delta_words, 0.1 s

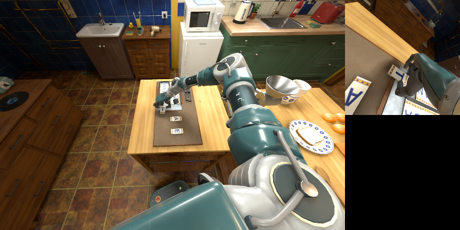R -69 648 498, 0 100 0, -100 0 -2, 26, tips 16 18 107, 16 76 107, 6 43 74, -10 40 66, -22 39 60. Base. Head -22 56. Camera 682, 0 83 56, 100 0 0

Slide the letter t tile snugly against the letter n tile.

R left 1 down 5 cw 1 open 1t500500500i500500500m500500500r500500500l500501500 B500500500
